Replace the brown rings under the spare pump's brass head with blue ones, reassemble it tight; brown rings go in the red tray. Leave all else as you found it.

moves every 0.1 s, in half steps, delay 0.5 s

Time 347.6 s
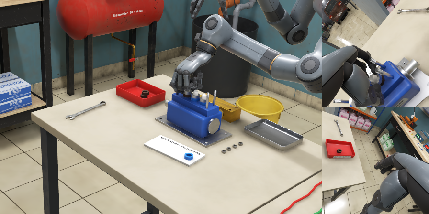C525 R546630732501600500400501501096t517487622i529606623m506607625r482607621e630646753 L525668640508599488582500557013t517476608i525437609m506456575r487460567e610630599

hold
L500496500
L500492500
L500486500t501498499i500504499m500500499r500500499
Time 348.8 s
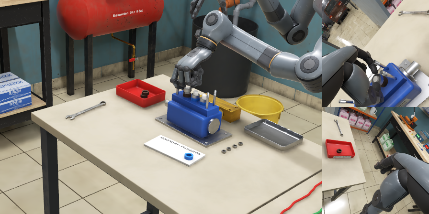C525 R546630732501600500400501501096t517487622i529606623m506607625r482607621e630646753 L525664640508599488582500557009t518473608i525438609m506456568r487459561e610630599

L573566566i500505498m500500499
L569586561t501497498r500499498e532530523
L565588557m500499498e531526521
L554576547t501496498e529522520
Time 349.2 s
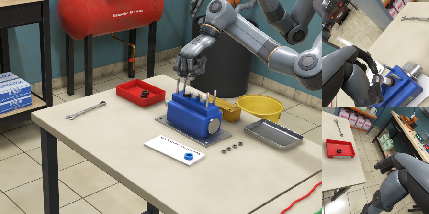C525 R546630732501600500400501501096t517487622i529606623m506607625r482607621e630646753 L529655642507599489582500557009t517473608i525438609m506456568r487459561e608629599

L541562536r500500499e523516519
L523544519m500500499e513510511
L509530506m500500499r500500499
L500516500
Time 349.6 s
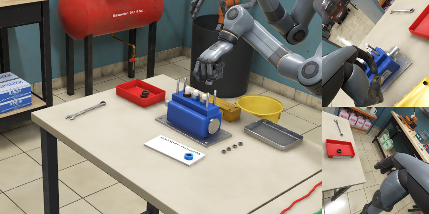C525 R547630732501600500400501501096t517487622i529606623m506607625r482607621e630646753 L545667657507599488582501557009t517473608i525438609m506456567r487458559e615635604

L499506498
hold
hold
hold
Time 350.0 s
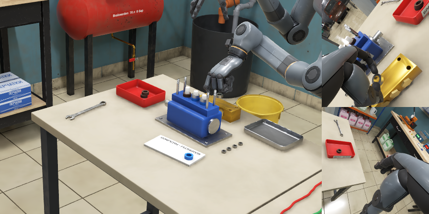C525 R547630732500600500400500501096t517487622i529606623m506607625r482607621e630646753 L554681665507599488582501557009t517472608i525438610m506455565r487458558e619639608

hold
L500504500
L500508500
L500508500
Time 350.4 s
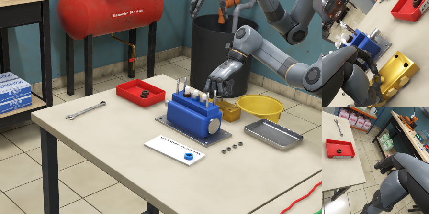C525 R546630732501600500400501501096t517487622i529606623m506607625r482607621e630646753 L554683664508599488582500557009t517472608i525438610m506455565r487458557e620639608

L500504500t501497499i500504498
Lt500499499i500501499
Lt500501500i500499500
Lt500502500i500498500
